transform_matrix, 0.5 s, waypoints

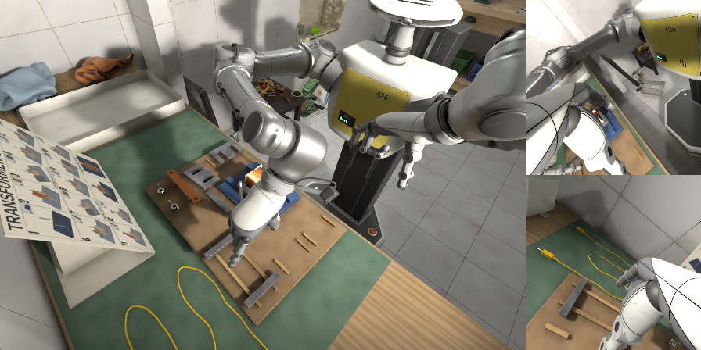R 678 112 107, 0 -1 -100, 100 -2 0, 73, tips 9 -10 133, 16 111 135, 7 47 80, -11 43 71. L 414 193 244, 0 -1 -100, 14 99 -1, 103, tips 9 9 133, 26 -111 135, 7 -111 135, -11 -44 71. Base. Camera 844 303 602, -46 -49 -74, -75 66 3
right matrix: 0.024 1.000 -0.002 0.678 1.000 -0.024 -0.012 0.112 -0.012 -0.002 -1.000 0.107; gripper: 0.073; thumb: 0.009 -0.010 0.133; index: 0.016 0.111 0.135; middle: 0.007 0.047 0.080; ring: -0.011 0.043 0.071
left matrix: -0.991 0.136 0.001 0.414 0.136 0.991 -0.006 0.193 -0.002 -0.006 -1.000 0.244; gripper: 0.103; thumb: 0.009 0.009 0.133; index: 0.026 -0.111 0.135; middle: 0.007 -0.111 0.135; ring: -0.011 -0.044 0.071
base: 0.000 0.000 0.000

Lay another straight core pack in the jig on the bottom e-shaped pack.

right matrix: 0.024 1.000 0.011 0.704 1.000 -0.024 -0.005 0.179 -0.005 0.011 -1.000 0.068; gripper: 0.072; index: 0.016 0.113 0.135; middle: 0.007 0.047 0.079; ring: -0.011 0.044 0.071
left matrix: -0.990 0.138 0.002 0.414 0.138 0.990 -0.007 0.193 -0.003 -0.006 -1.000 0.244; gripper: 0.104; thumb: 0.009 0.008 0.133; index: 0.026 -0.110 0.135; ring: -0.011 -0.043 0.071
